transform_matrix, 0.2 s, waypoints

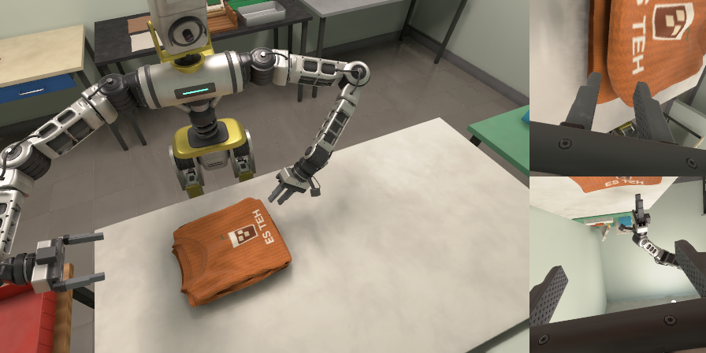R 473 -320 274, -10 93 -35, -98 -14 -10, 110. L 337 176 109, 8 -67 -74, 0 -74 67, 34. Base. Camera 862 19 912, -61 14 -78, 27 96 -4
right matrix: 0.142 -0.985 -0.100 0.473 -0.331 -0.142 0.933 -0.320 -0.933 -0.099 -0.346 0.274; gripper: 0.110
left matrix: 0.996 0.003 0.085 0.337 0.059 -0.743 -0.667 0.176 0.061 0.669 -0.741 0.109; gripper: 0.034
base: 0.000 0.000 0.000

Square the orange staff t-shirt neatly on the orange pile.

left matrix: 0.992 0.072 0.100 0.336 0.121 -0.717 -0.686 0.175 0.022 0.693 -0.721 0.099
